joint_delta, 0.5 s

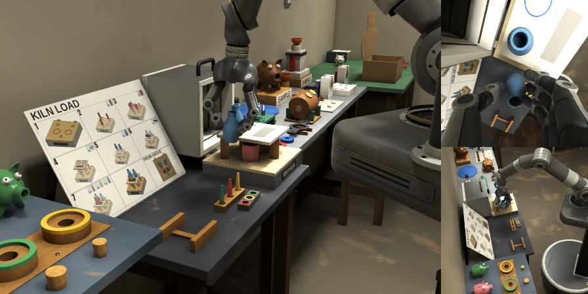R joints -29 40 -31 99 19 53 94, 636 73 175, 5 6 -100, -59 -80 -8, 39, tips 0 -30 176, 30 27 178, 0 32 178, -30 27 178. Torso joints 832. Base. Camera -431 701 534, 83 -46 -32, -49 -87 0

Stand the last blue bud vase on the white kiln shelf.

R612465510461415589300485t500504499i500500500m500494499r500501500 B500500500
